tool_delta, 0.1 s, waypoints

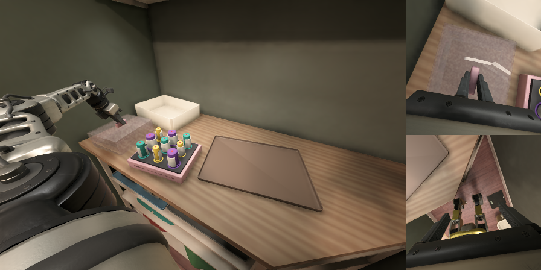R 283 165 23, 0 100 0, 72 0 -70, 110. L -424 334 619, 16 90 40, 93 0 -37, 17. Base. Head 44 34. Camera 435, 0 56 83, 100 0 0

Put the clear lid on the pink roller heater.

R500500500 L526500446499501500493 B500500500 E498501
